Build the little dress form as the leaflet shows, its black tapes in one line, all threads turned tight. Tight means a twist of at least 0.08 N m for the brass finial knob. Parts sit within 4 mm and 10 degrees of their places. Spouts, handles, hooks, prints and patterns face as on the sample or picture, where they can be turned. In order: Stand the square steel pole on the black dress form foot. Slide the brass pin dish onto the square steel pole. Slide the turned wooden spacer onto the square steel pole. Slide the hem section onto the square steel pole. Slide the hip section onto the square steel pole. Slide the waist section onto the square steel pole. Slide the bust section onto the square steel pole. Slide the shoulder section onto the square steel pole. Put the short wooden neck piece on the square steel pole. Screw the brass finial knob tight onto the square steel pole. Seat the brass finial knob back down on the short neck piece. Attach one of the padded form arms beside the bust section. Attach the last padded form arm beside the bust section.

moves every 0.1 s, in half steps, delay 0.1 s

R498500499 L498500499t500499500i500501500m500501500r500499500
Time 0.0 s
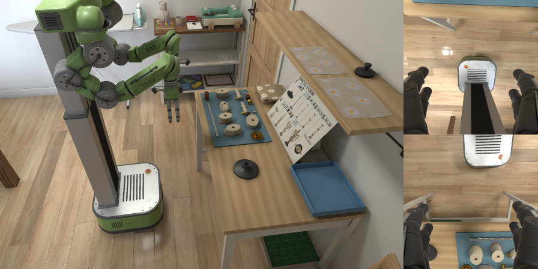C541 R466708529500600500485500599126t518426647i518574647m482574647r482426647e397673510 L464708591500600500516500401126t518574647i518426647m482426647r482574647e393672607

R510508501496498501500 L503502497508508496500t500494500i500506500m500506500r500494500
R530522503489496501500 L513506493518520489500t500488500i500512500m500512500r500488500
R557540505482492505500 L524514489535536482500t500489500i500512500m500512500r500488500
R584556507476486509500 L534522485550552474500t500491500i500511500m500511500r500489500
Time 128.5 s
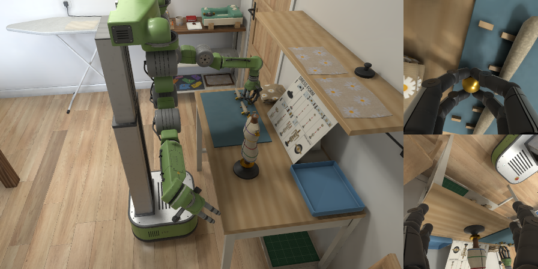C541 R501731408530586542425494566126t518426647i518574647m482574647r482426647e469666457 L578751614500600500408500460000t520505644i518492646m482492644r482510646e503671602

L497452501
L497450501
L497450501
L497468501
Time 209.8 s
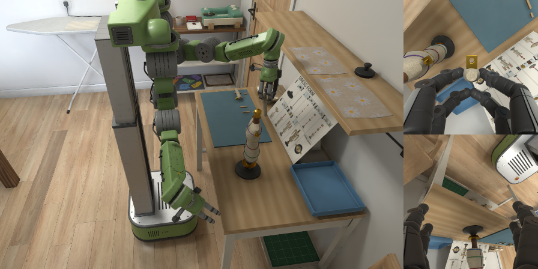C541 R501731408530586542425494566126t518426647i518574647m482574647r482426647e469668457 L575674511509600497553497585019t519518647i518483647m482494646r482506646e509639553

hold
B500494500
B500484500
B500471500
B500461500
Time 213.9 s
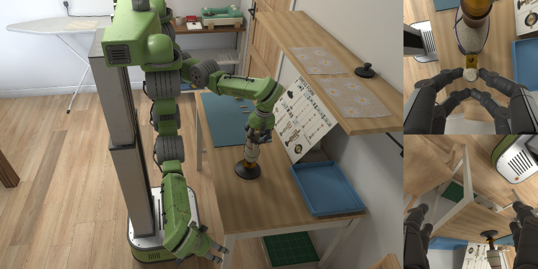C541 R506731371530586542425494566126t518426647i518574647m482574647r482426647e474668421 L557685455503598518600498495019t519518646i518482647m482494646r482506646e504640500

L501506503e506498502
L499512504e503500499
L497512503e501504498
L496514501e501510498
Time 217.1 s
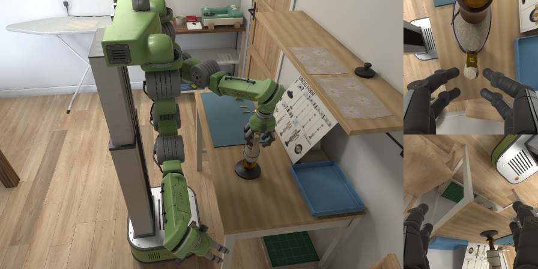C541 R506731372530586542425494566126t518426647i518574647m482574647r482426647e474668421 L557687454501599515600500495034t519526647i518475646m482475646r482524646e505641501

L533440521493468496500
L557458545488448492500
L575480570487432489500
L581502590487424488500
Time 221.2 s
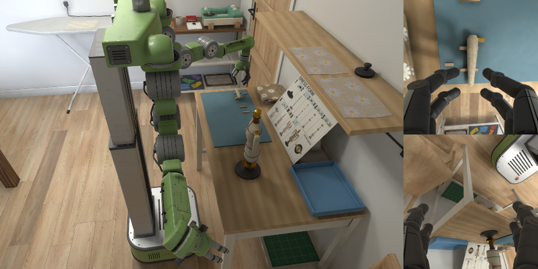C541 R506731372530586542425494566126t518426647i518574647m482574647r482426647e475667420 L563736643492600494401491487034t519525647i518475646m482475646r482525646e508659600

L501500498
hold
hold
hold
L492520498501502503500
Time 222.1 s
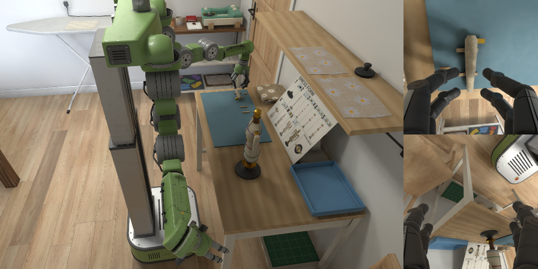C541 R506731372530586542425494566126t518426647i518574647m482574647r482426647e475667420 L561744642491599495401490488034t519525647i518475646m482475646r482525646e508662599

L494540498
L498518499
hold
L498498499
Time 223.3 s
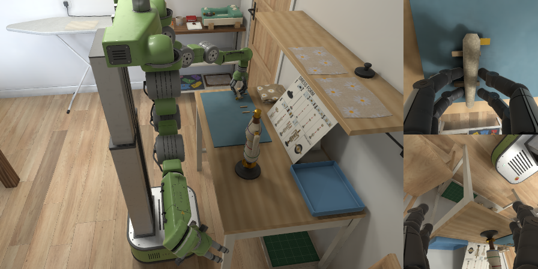C541 R506731372530586542425494566126t518426647i518574647m482574647r482426647e475667420 L561753641491599495401490488019t519517647i518482647m482481646r482518646e508665600

Lt500501500i500500499m500504501r500496501
Lm500504500r500496500
Lt500498499i500503499m500501499r500499499
Lt500493498i500509498m500507497r500493497
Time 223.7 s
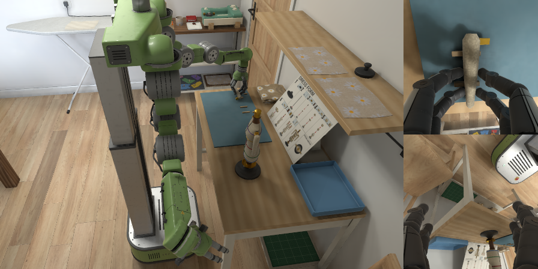C541 R506731372530586542425494566126t518426647i518574647m482574647r482426647e475667420 L561753641491599495401490488020t518518647i518481646m482484647r482515647e508665600

Lt500489496i500515495m500513494r500487494
Lt500487495i500517493m500517493r500484493
hold
L498490499r500485494
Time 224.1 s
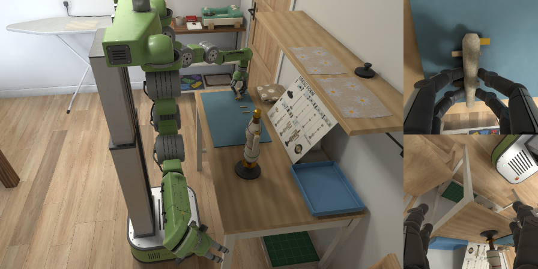C541 R506731372530586542425494566126t518426647i518574647m482574647r482426647e475667420 L561753641491599495401490488016t518516646i518483646m482485646r482514646e508665600

L498480499i500516494m500515494
L498470499
L498462499
L496456499
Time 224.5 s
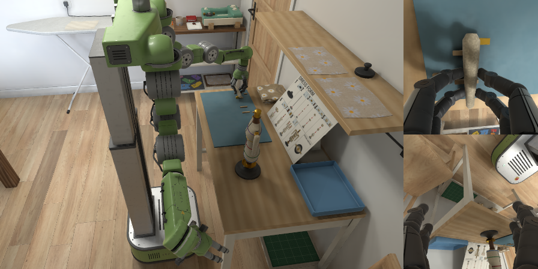C541 R506731372530586542425494566126t518426647i518574647m482574647r482426647e475667420 L561749641491599495401491488016t518516646i518483646m482485646r482514646e508664599

L497456501
L497472501
hold
hold
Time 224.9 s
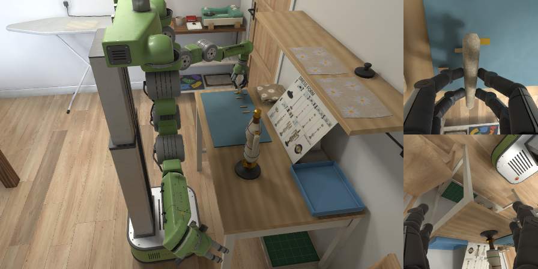C541 R506731372530586542425494566126t518426647i518574647m482574647r482426647e475667420 L561741641491600495401491488016t518516646i518483646m482485646r482514646e507662598

L498500499
B499500500
B490499500
B476496501
B465494502
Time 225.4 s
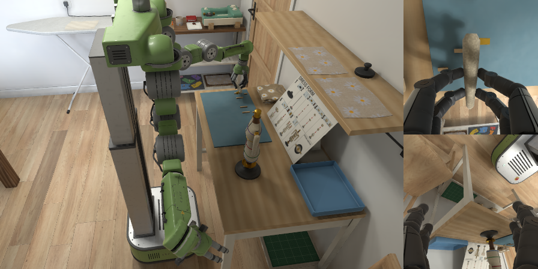C541 R506731372530586542425494566126t518426647i518574647m482574647r482426647e473667420 L560742641491599495401490488016t518516646i518483646m482485646r482514646e505662598

B464494502
B473497501
hold
hold
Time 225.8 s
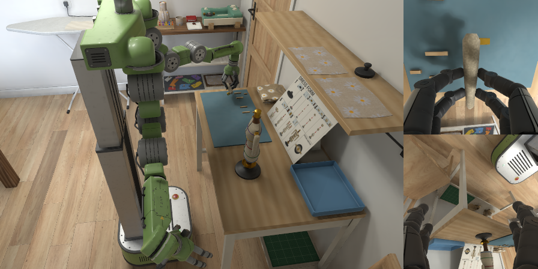C541 R490730367531585542425494566126t518426647i518574647m482574647r482426647e460667416 L544740637492600495401491487016t518516646i518483646m482485646r482514646e491662594

hold
hold
hold
Li500517493r500486495
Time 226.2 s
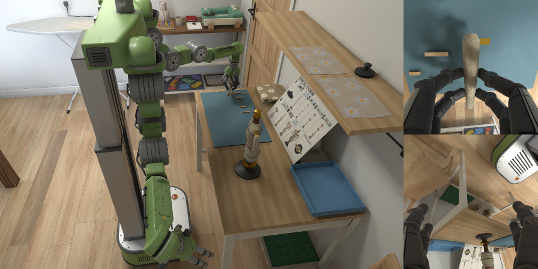C541 R494731368529586542425493565126t518426647i518574647m482574647r482426647e461667416 L547743638490599495401490487016t518516646i518483646m482485646r482514646e492662595

hold
hold
hold
hold
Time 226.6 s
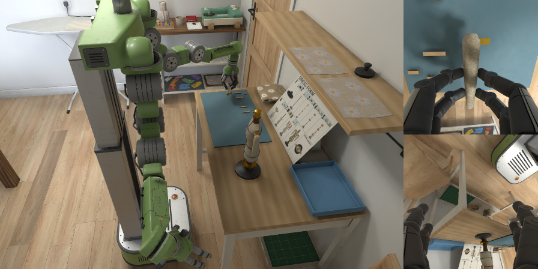C541 R491731367530585542425494566126t518426647i518574647m482574647r482426647e460667416 L545741637491600495401491487016t518516646i518483646m482485646r482514646e492662594

L512500483493498496500e499506497
L520494458484496491500e496512492
L529490429473496485500
L541486408464494480500
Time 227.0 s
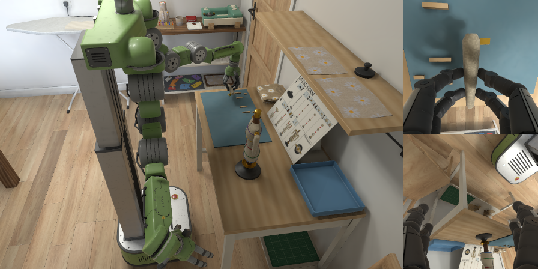C541 R493731368530586542425494566126t518426647i518574647m482574647r482426647e461667416 L548742633494599490401493486016t518516646i518483646m482485646r482514646e491663594

R496498499 L548486394459494477500
L550488388455494475500
L551486384453492475500
L551484384454490473500
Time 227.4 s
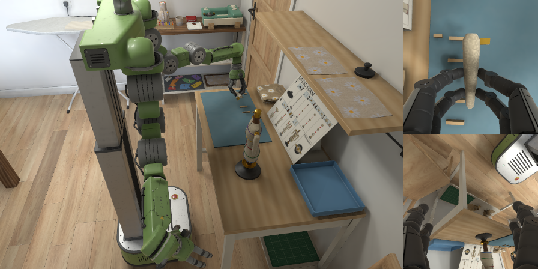C541 R492731367530586542425494566126t518426647i518574647m482574647r482426647e460667416 L558739611510593464401504483016t518516646i518483646m482485646r482514646e491663591

L545480382454490473500
L542478379452490472500
L538476378452490472500
L534476379451490474500
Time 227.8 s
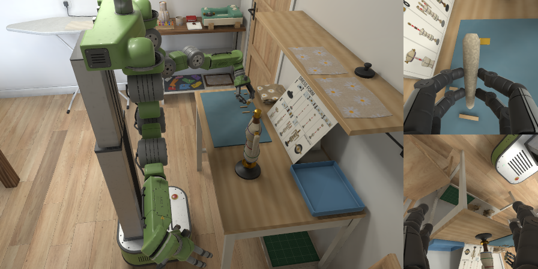C541 R492731368530586542425494566126t518426647i518574647m482574647r482426647e460667416 L569734586528573438405515474016t518516646i518483646m482485646r482514646e489666585

L530474377452492479500
L526474376451492483500
L521472374453492483500
L516470375455490484500
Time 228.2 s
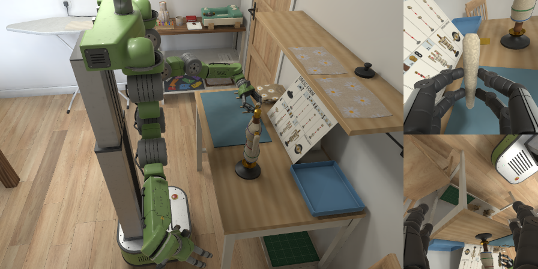C541 R492731367530586542425494566126t518426647i518574647m482574647r482426647e460667416 L576728559542544420409518462016t518516646i518483646m482485646r482514646e486672577

L512464374459486485500
L505458376461482484500
L489448381466476483500i500518493m500514495
L472442389468470482500
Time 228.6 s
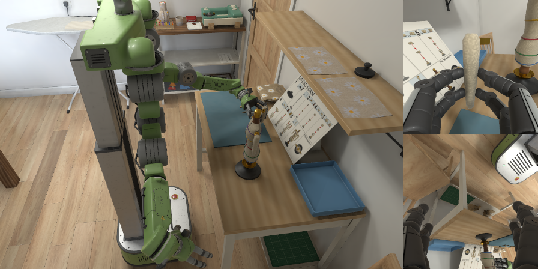C541 R492731367530586542425494566126t518426647i518574647m482574647r482426647e460667416 L580720533553515416415515449016t518516646i518483646m482485646r482514646e479679565

L447444402473468485500
L425452418477468493500
L417460438484472499500
L416466455488476505500
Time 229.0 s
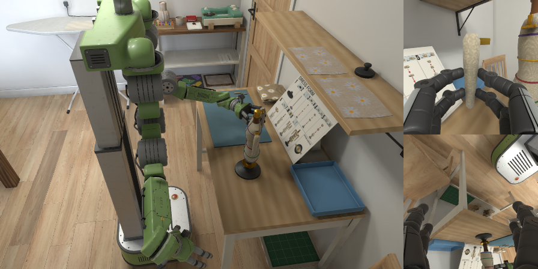C541 R492731367530586542425494565126t518426647i518574647m482574647r482426647e460667416 L571709512570495429430510430016t518516646i518484646m482485646r482514646e455684553

L425466464493478510500
L440468471498480514500
L479478473499488510500
L517490474
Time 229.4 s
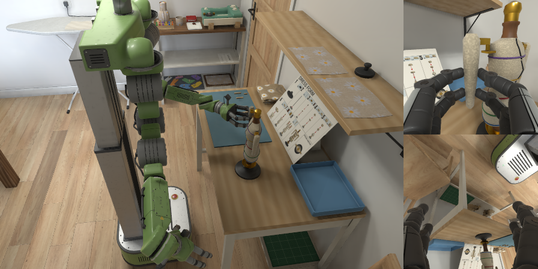C541 R492731367530586542425494565126t518426647i518574647m482574647r482426647e460667416 L556702504581498442442502419016t518516646i518484646m482485646r482514646e433679554

L524496482500500500500
hold
hold
hold
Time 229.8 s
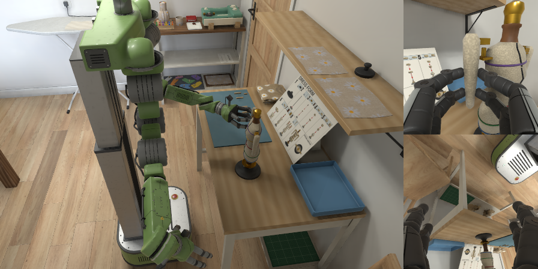C541 R492731367530586542425494566126t518426647i518574647m482574647r482426647e460667416 L559700500582499443443501418016t518516646i518484646m482485646r482514646e435679553

hold
L497500501
L498500499
L499498497501500503500
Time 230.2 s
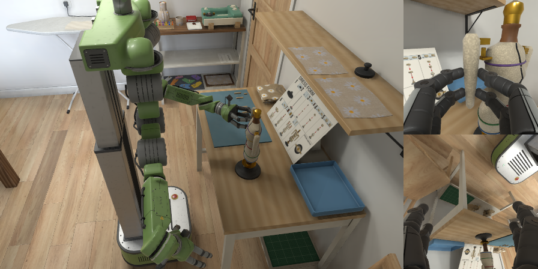C541 R492731367530586542425494566126t518426647i518574647m482574647r482426647e460667416 L558700500582499443443501418016t518516646i518484646m482485646r482514646e435679553

L496502499501500504500
L496506501
L497512501
L499512502
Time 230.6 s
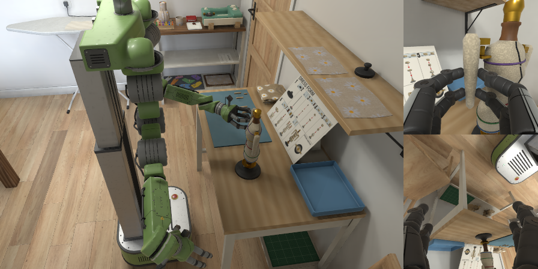C541 R492731367530586542425494566126t518426647i518574647m482574647r482426647e460667416 L558701499582501443443500418016t518516646i518484646m482485646r482514646e435678553

L499514502
L499514502
L499510502
L497504501
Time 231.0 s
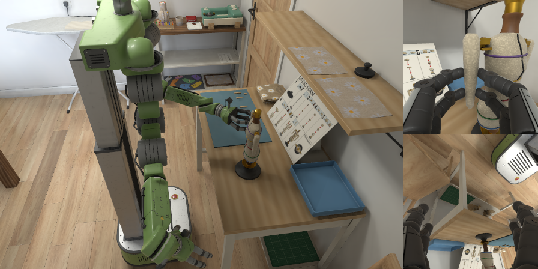C541 R492731367530586542425494566126t518426647i518574647m482574647r482426647e460667416 L558704499582501443443500418016t518516646i518484646m482485646r482514646e436680553

hold
Li500518492r500487495
hold
hold
hold
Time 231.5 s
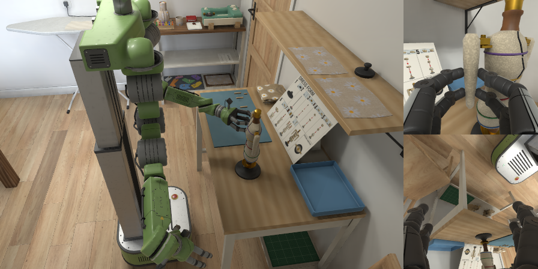C541 R492731367530586542425494566126t518426647i518574647m482574647r482426647e460667416 L558705499582501443443500418015t518516646i518484646m482485646r482514646e436681553

L497500503
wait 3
Lt500494498i500509497m500507498r500493498
Lt500499500i500501500m500501500r500499500
Lt500501500i500499500m500499500r500501500
Lt500502500i500499500m500499500r500502500
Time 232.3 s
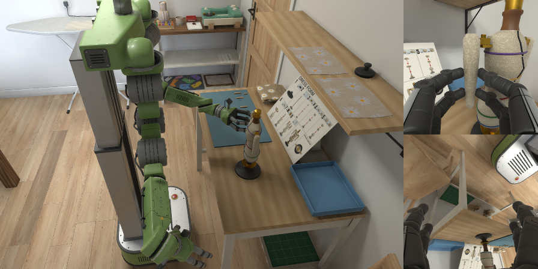C541 R492731367530586542425494566126t518426647i518574647m482574647r482426647e460667416 L558705500582501443443500418017t518516647i518483646m482485647r482515646e435681553

Lt500502499i500498499m500498499r500502499
Lt500503500i500498500m500497500r500503500
Lt500502500i500497500m500497500r500502500
Li500499500m500497500r500503500
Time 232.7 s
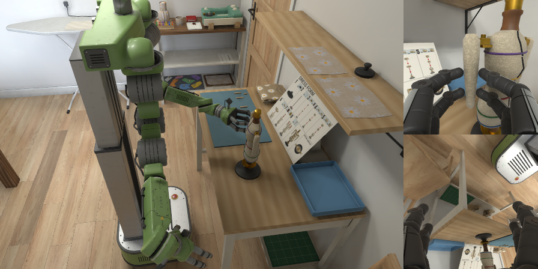C541 R492731367530586542425494566126t518426647i518574647m482574647r482426647e460667416 L558705500582501443443500418022t518520646i518480646m482482646r482518646e435681553

L491500510t500501500
L475498519m500498500r500502500
L457496530
L441496540i500499501
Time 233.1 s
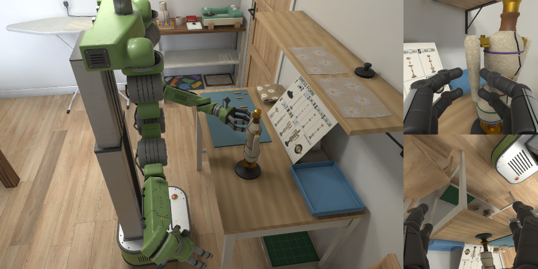C541 R492731367530586542425494566126t518426647i518574647m482574647r482426647e460667416 L555705502582501443443500418024t518521647i518480646m482480646r482520646e433680554

L436490545
L436482545
L441478540
L451478535
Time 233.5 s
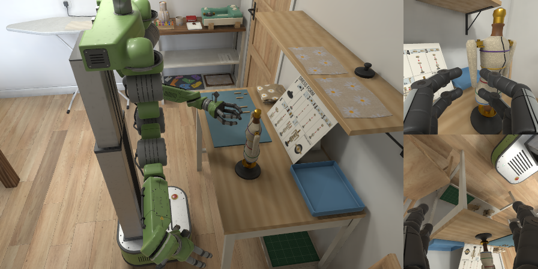C541 R492731367530586542425494566126t518426647i518574647m482574647r482426647e460667416 L542702511582501443443500418026t518521647i518479647m482479646r482520646e419680555

L469484524
L486492510
L497498503500500500500
hold
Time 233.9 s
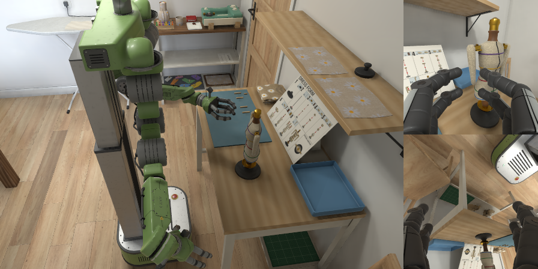C541 R492731367530586542425494566126t518426647i518574647m482574647r482426647e460667416 L536700514582501443443500418026t518521647i518479647m482479646r482520646e409683554

hold
hold
hold
hold
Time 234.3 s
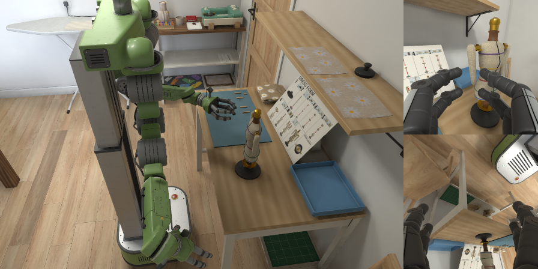C541 R492731367530586542425494566126t518426647i518574647m482574647r482426647e460667416 L536700515583501444444500417026t518521647i518479647m482479646r482520646e409684554

hold
hold
hold
hold
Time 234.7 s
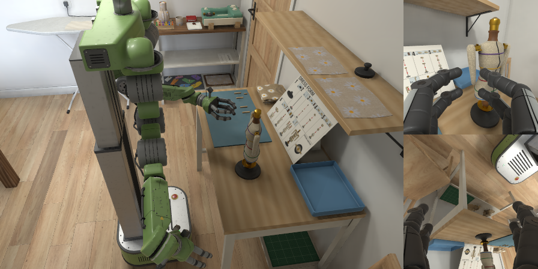C541 R492731367530586542425494566126t518426647i518574647m482574647r482426647e460667416 L536700514582501444443500417026t518521647i518479647m482479646r482520646e409684554

done
